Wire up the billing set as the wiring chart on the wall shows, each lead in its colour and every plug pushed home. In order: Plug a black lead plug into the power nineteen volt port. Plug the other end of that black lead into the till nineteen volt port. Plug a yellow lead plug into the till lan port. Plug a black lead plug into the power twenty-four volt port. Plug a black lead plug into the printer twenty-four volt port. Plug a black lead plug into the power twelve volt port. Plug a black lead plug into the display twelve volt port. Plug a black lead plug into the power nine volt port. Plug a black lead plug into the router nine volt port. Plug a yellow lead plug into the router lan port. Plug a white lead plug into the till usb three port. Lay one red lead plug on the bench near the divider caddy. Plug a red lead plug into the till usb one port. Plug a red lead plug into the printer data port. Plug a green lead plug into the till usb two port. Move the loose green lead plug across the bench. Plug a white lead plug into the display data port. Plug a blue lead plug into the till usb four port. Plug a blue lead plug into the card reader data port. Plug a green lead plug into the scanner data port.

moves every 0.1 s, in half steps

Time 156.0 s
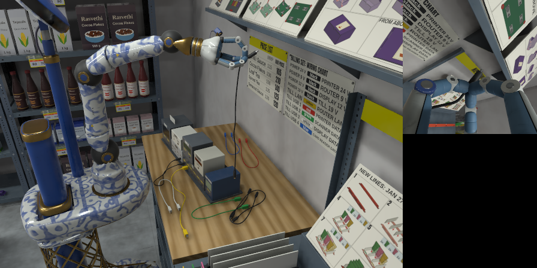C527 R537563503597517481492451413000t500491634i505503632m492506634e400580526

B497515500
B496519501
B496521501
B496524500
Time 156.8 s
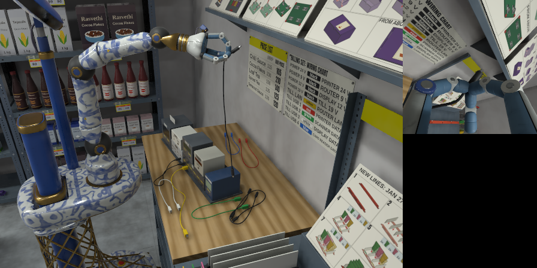C527 R525563521597517481492451413000t500491634i505503632m492506634e388580543

B493537501
B492539501
B492541501
B492543501
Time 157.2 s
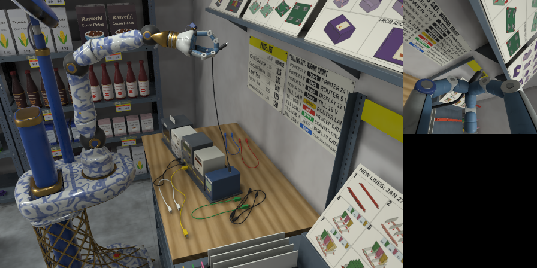C527 R515563536597517482492451413000t500491634i505503632m492506634e378580557

B492544501
B492546500
B491547500
B491548501
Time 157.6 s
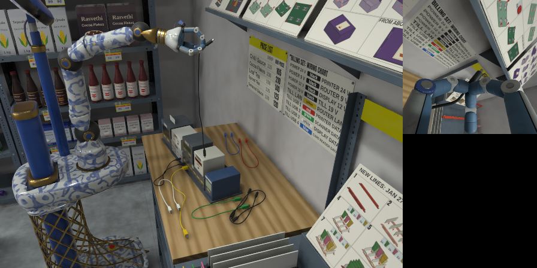C527 R503563553597517482492451413000t500491634i505503632m492506634e366580574

B491549501
B491550501
B490550501
B490551501
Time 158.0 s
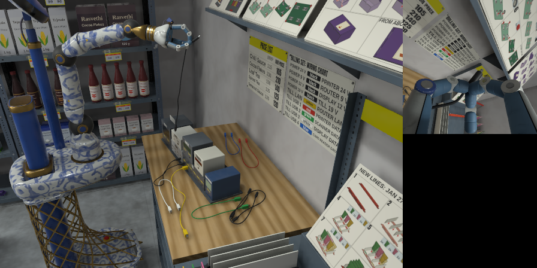C527 R490563571597517482493451413000t500491634i505503632m492506634e353580592

B490551501
B491551501
B491551501
B490551501
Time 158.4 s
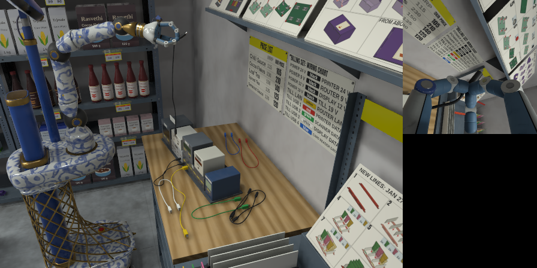C527 R478563588597517482493451413000t500491634i505503632m492506634e339580611

B490550501
B491549501
B491548501
B491548501
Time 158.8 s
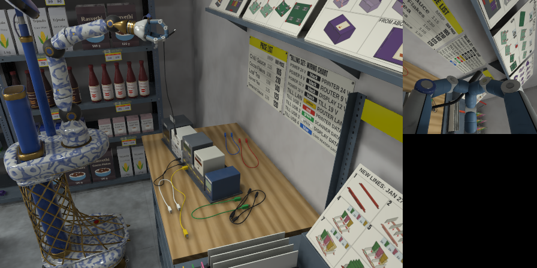C527 R465563607597517483493451413000t500491634i505503632m492506634e326580629

B492546501
B492544501
B492542501
B492540500
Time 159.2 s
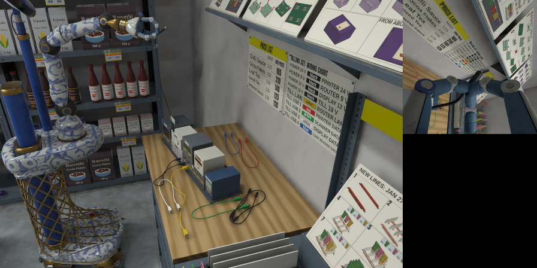C527 R452563626597517483493451413000t500491634i505503632m492506634e314580645

B493538500
B493536501
B493534501
B494532501
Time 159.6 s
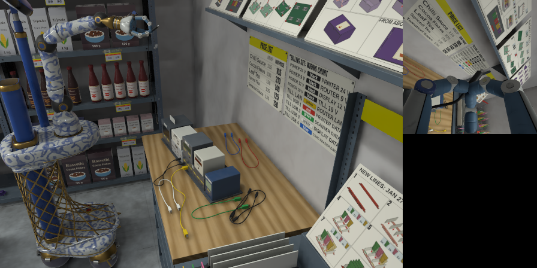C527 R442563639597517483494451413000t500491634i505503632m492506634e305580658

B495530501
B495527500
B496524500
B496521500
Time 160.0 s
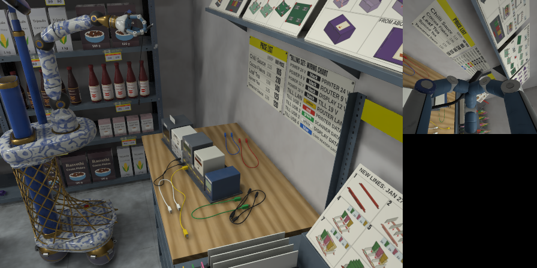C527 R434563649597517483494451413000t500491634i505503632m492506634e297580668

B496518500
B497515501
B498512501
B499509500
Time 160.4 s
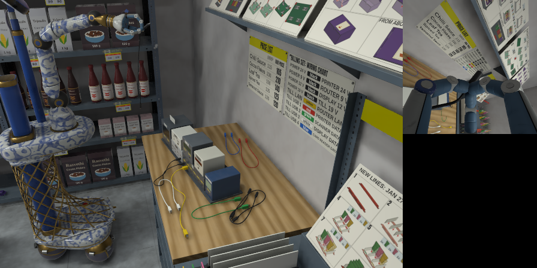C527 R430563655597517483494451413000t500491634i505503632m492506634e293580674

B499505500
B499502500
hold
hold
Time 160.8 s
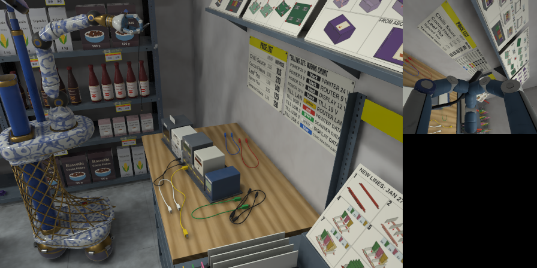C527 R429563656597517483494451413000t500491634i505503632m492506634e292580675

hold
hold
hold
hold
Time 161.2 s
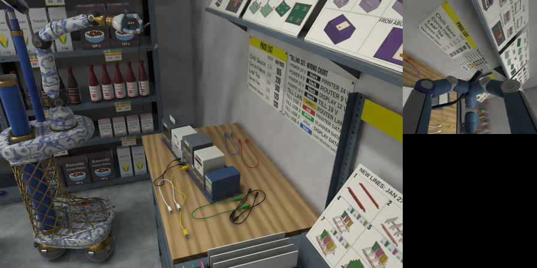C527 R429563656597517483494451413000t500491634i505503632m492506634e292580675

R492500489500500504500
R485498477501500507500
R475498465503500513500
R468498455504500515500
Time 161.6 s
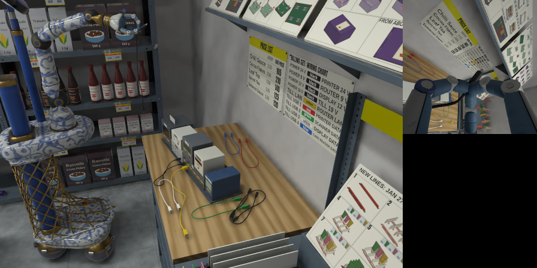C527 R426563652596522483496451413000t500491634i505503632m492506634e292580674

R460500445504500520500t500509494i491495494m511492491
R454506435505500522500t500510493i490494493m512491490
R450514426503498526500t500511492i489494491m513491488
R449524423504496529500i488493490m514490487
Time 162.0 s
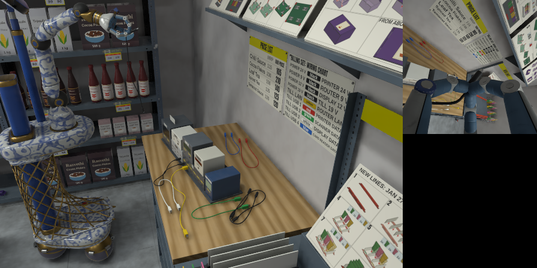C527 R418564640592536484503453412000t500491634i505503632m492506634e292580673

R458548430504492529500
R472572444504484529500
R487590458503478526500
R501598471500474522500
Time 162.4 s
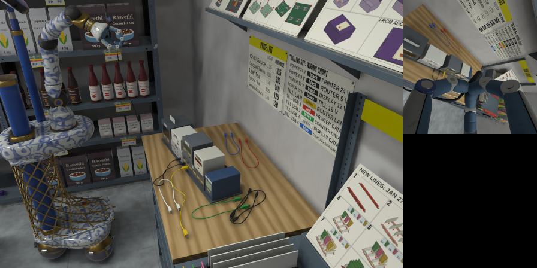C527 R409580625582556495523459412000t500491634i505503632m492506634e302580675

R504602478498472521500
R503604479498472521500
R503604479498470521500
R506602479497470521500
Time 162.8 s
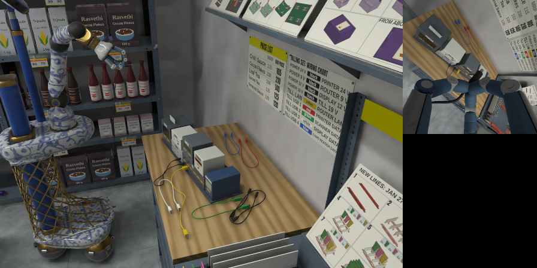C527 R409603621572569512548463420000t500491634i505503632m492506634e316583675

R506604479495472520500
R505604480496474518500
R504602482495476515500e554528480
R503604484496480513500e549526486
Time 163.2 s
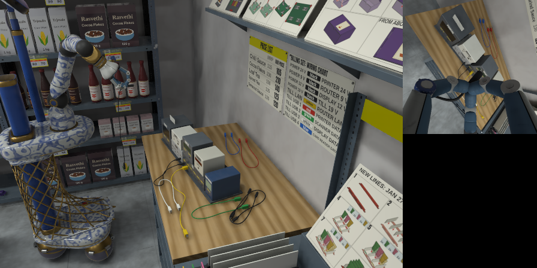C527 R410627616559578523568468434000t500491634i505503632m492506634e329589670

R503604490496486507500
R501604494499490502500
R500604496501496498500
R501606498503500495500
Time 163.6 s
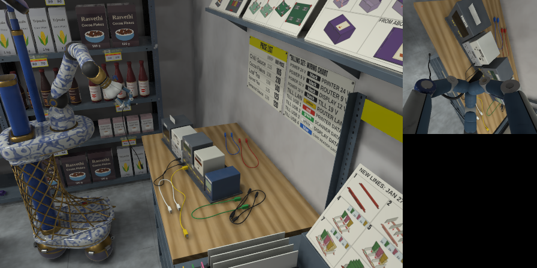C527 R410648615555579527574470439000t500491634i505503632m492506634e335592668

R500606500503500495500e522516495
R500606500503500495500e529522492
R504604500501500494500e533526487
R510604503502500492500
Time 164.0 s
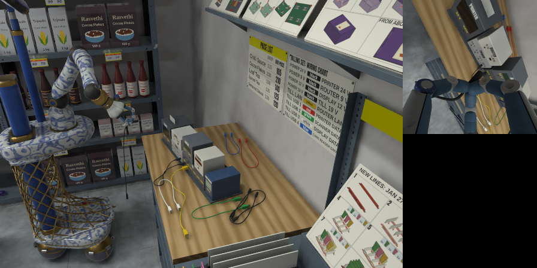C527 R411674615559576529572467439000t500491634i505503632m492506634e341597665

R522602511503502495500
R536596518502502496500
R550588525
R559580529
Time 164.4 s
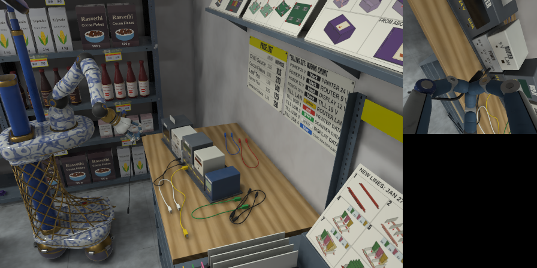C527 R418696619561573530571466438000t500491634i505503632m492506634e351606662

R568574534e547552508
R572570535e548554510
R571566537e542552510
R567564535e537552507
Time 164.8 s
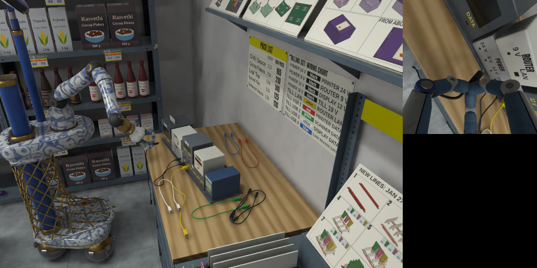C527 R433712626560574530571467438000t500491634i505503632m492506634e361618663

R559558529e533552505
R550550525e527546504
R537540520501500498500e519536503
R526528515e513526502
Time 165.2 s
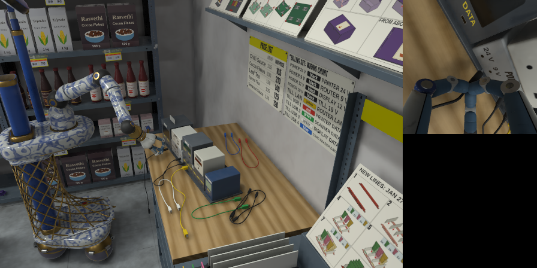C527 R444724631560574530571467438000t500491634i505503632m492506634e367628664

R514514507t500510493i490494492m512492490
R505504503t500509494i492495494m511493491
hold
hold
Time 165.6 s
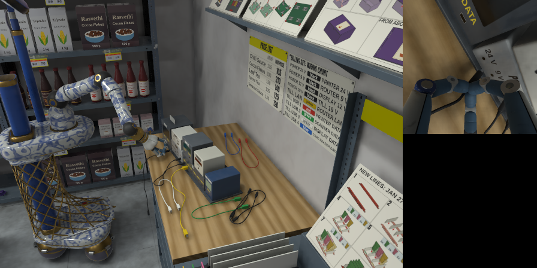C527 R446726632561573530571466438000t500491634i505503632m492506634e368630664

hold
hold
hold
R504500520498512504500t500510493i490494492m512492490
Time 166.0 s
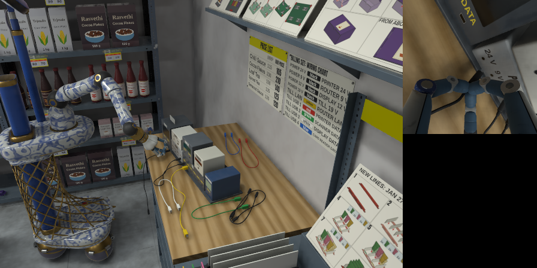C527 R446726632561573530571466438000t500491634i505503632m492506634e368630664

R504502538496522507500t500511492i488493491m514491488
R505502531497516505500t500512491i487493489m515490487
R509500513i488493490m514490487
R510502503
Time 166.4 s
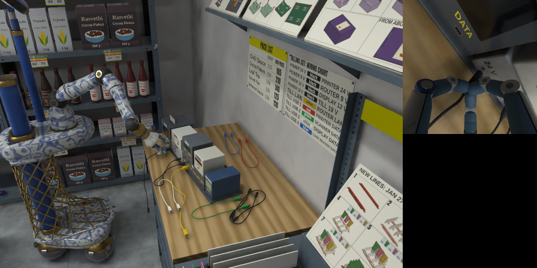C527 R447726637561576522565467431000t500491634i505503632m492506634e367627671

R509500504
R508500506m515490487
R510500507t500513490i486492488m517489485
R511500505500500500500t500515489i484491486m518488483
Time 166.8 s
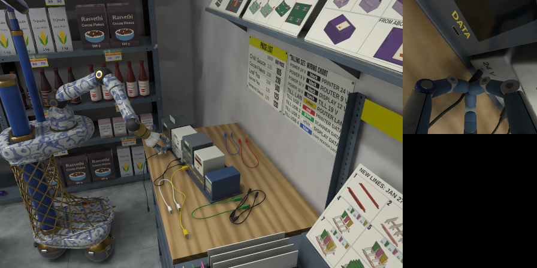C527 R448727637561576522565468431000t500491634i504503632m492506634e368627671

Rt500515488i484491485m519488482
hold
R506500505
hold
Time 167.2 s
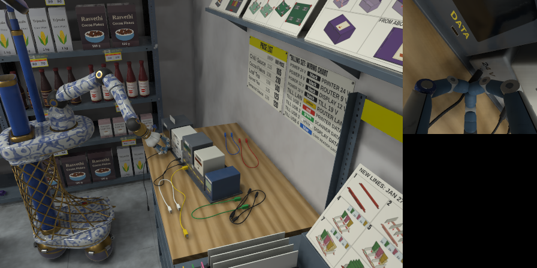C527 R448727637561576522565468431000t500491634i504503632m492506634e368627671

hold
R510500507
R515500510
R517500511
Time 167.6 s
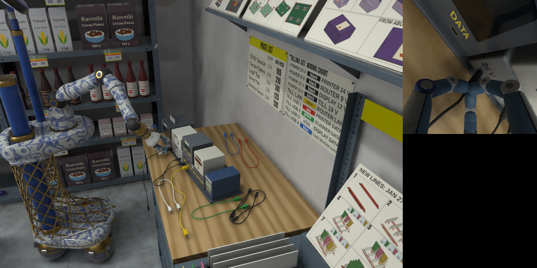C527 R448727637561576522565468431000t500491634i504503632m492506634e368628671

R517500511
R515502510
hold
hold
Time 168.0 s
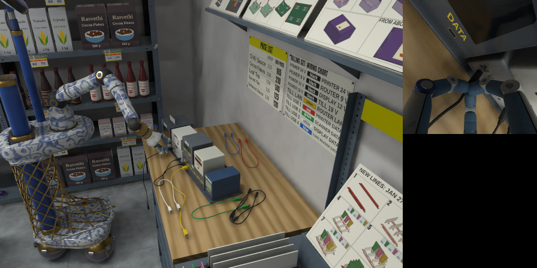C527 R449727638561576522565468431000t500491634i504503631m492506634e368628671

hold
R506500505t500514489i485491487m518489483
R503500504t500507493i493496493m510493490
R501500503t500497498i505503499m499500496
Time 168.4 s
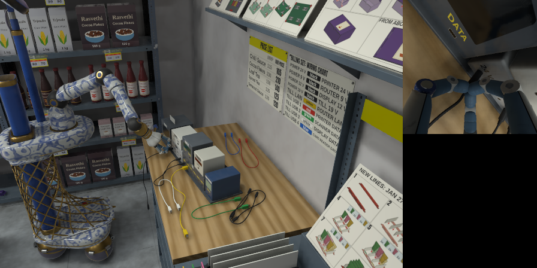C527 R449727638561576522565468431000t500491634i504503631m492506634e368628671

R499500502t500492499i511506501m493503499
Rt500491500i512507502m492504499
R498498499i508505502m493503501
R496494498t500498500i503502501m497501501
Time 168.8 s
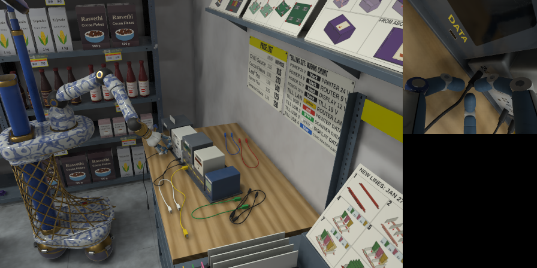C527 R449727639561576522565468431017t500483633i514508632m486508632e368628671

R495488497
R493476496498500504500t500501500
R491466496497500510500m501500500
R484456492496500512500
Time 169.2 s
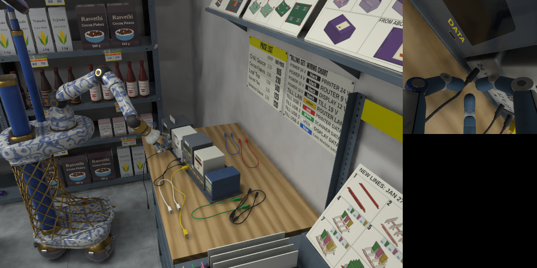C527 R448722638559578522566469432020t500482633i516509633m484509633e366624672

R478454489496500509500
R486472493497500505500
hold
R500500500
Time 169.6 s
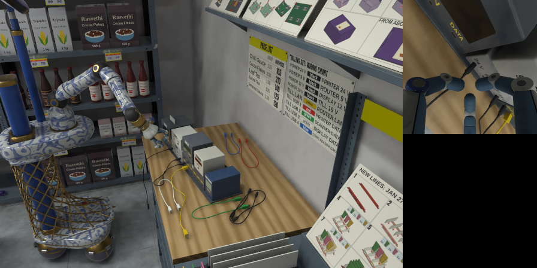C527 R445716636555581520567470432019t500482633i516509633m485509633e364620674

hold
hold
hold
R457500492509508500500t500495500i504502500m495503500e489484499
R412502483517516502500
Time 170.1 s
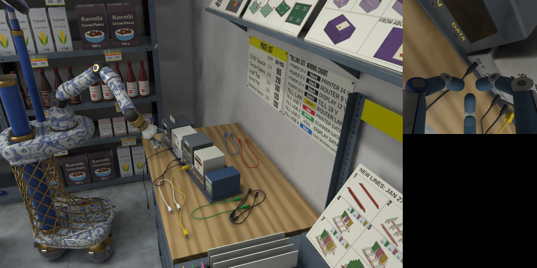C527 R441716636556580521566473430021t500481633i516509633m484509633e363618674

R396500480520518501500m496502500
R396502480521518502500
R396504480521518502500
R396504480521518503500
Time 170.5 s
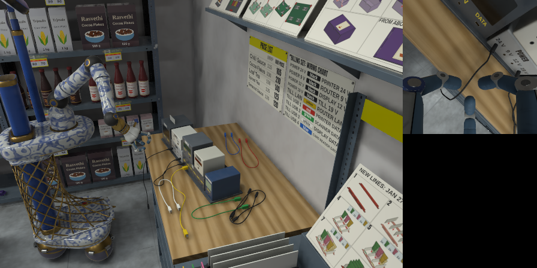C527 R418716632559577524555484418029t500477633i519511633m480511633e356610668

R398510481526522506500e483488467
R404520482530526508500e492500462
R425536485533532510500e502516459
R449550490537536511500
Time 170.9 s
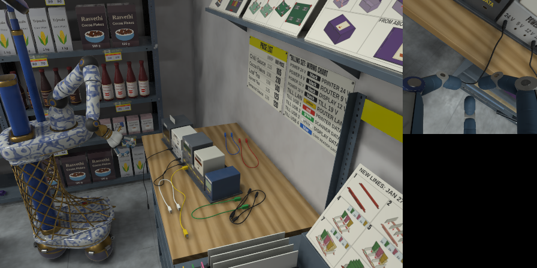C527 R398720628561574528536505407029t500477633i519511633m480511633e353609660

R473562496539538512500
R488566496538538514500
R496568498536540513500
R498566499536540513500
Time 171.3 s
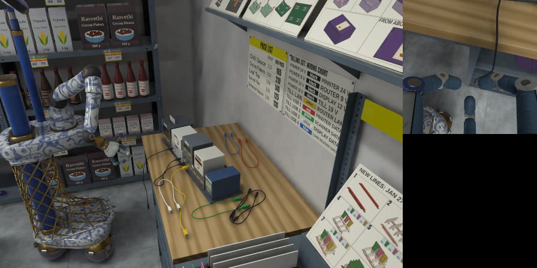C527 R395735627563572530506534406029t500477633i519511633m480511633e358620651

R496566498536538513500
R497566496536538513500
R498566499536538513500
R498566499536538513500
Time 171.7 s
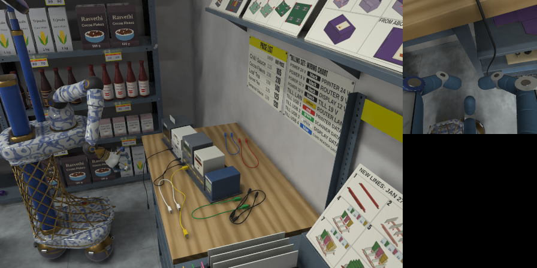C527 R394748627564570531479555419029t500477633i519511633m480511633e361632643

R498566499537538516500
R500566500537538516500e506558474
R502566501535538515500
R504566502537538516500
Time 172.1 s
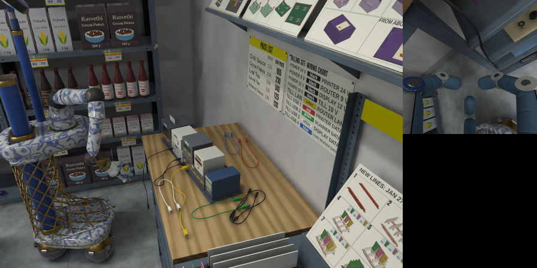C527 R394764628566568532449571452029t500477633i519511633m480511633e362645636

R504566502536538518500
R505564503536538518500
R509564504536538518500
R507564504536538518500
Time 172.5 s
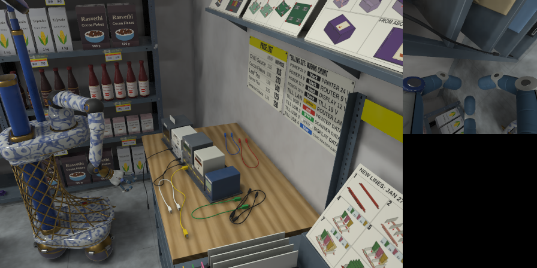C527 R396779628566568532431572491029t500477633i519511633m480511633e360658631

R507564504534536517500
R507564504534538517500
R507564504536538518500
R507564504536536518500e487558494
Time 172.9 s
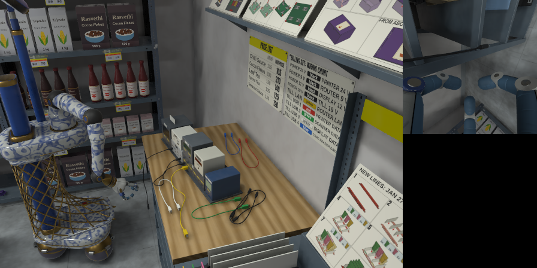C527 R398794629566568532425559530029t500477633i519511633m480511633e357671627

R507560504534534517500e489558499
R505554503529532514500
R504542502522526513500
R504530502515518510500
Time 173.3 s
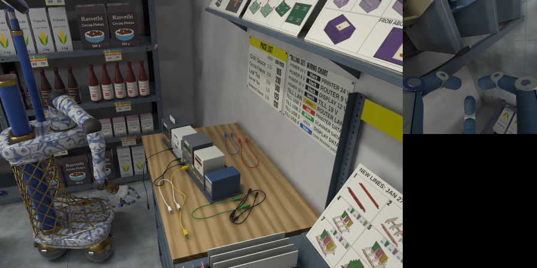C527 R399806630566568532430540559029t500477633i519511633m480511633e354683626

R502516501509510504500
hold
hold
hold
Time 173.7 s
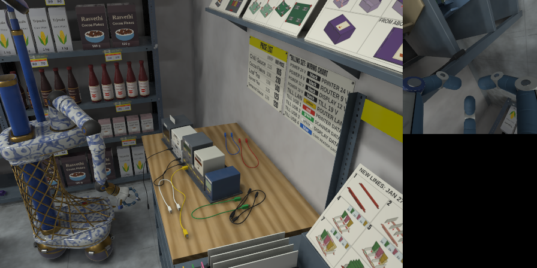C527 R399808630566568532432536564029t500477633i519511633m480511633e354685626

R517516497500512500500
R532530494501522498500
R538530494499522497500
R538524496499520497500
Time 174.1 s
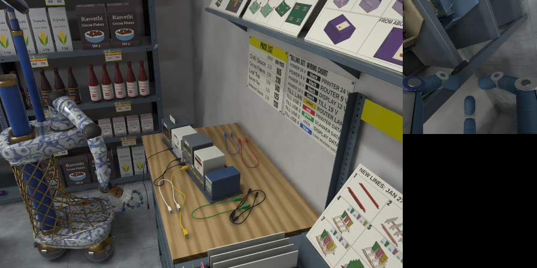C527 R406813629570567523441537572029t500477633i519511633m480511633e353690628

R532518498501516498500
R523514498500512500500
R512508499
R504502500498504499500
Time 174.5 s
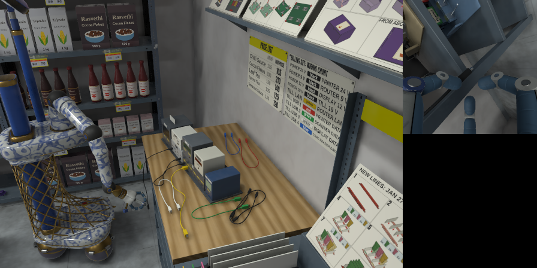C527 R411816628572567518447537576029t500477633i519511633m480511633e353694630

hold
R500500500500500500500
hold
hold
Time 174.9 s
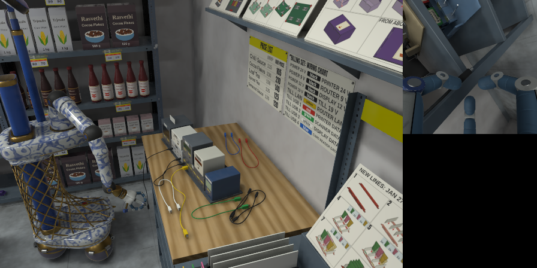C527 R411816628572567517447537576029t500477633i519511633m480511633e353694630

R508498493
R515496487
R520498492
R521500497
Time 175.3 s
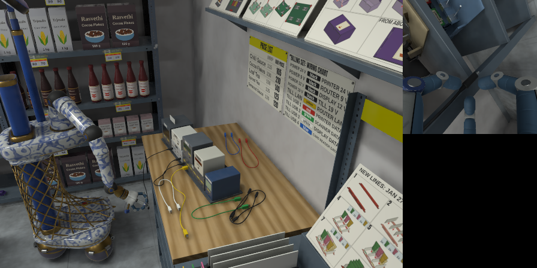C527 R414816626572567517447537576029t500477633i519511633m480511633e353695630

R513500500
hold
hold
R503498499t500506500i495498500m505497500
hold
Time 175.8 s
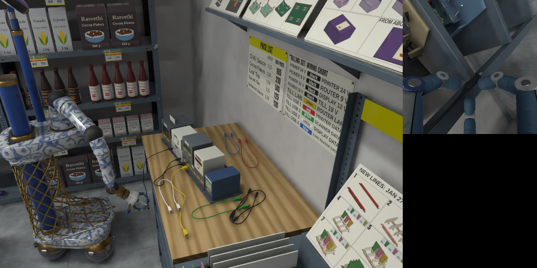C527 R415816626572567517447537576027t500479633i519511633m481511633e353695631

R504496502i495497500
Rt500504500i496497500m505497500
R502498501t500503500i496497500m505497500
R502498501t500504500i495497500m505497500
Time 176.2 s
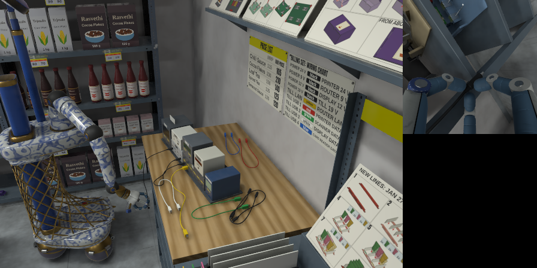C527 R416815626572567517447537576014t500485633i513507633m487507633e353695631

R502496501t500504500i495497500m505497500
Rt500504500i495497500m505497500
R501498498t500505500i495497500m505497500
Rt500500499i495497500m501499499
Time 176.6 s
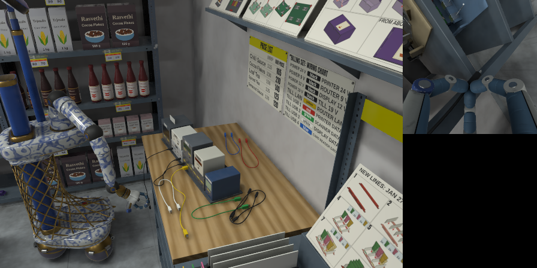C527 R416815626572567517447537576004t500489633i508505633m491505634e353694631

Rt500503498i497498498m504497497
Rt500505496i495497495m507495494
Rt500508496i493496494m510494493
hold
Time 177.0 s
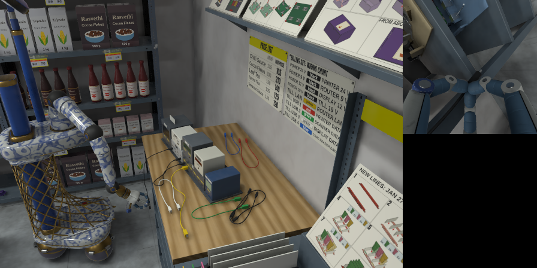C527 R416815626572567517447537576001t500489633i505502632m492505634e353694631

hold
hold
R493490496t500508494i492496494m511493491
R484480492t500510493i489494491m514491488
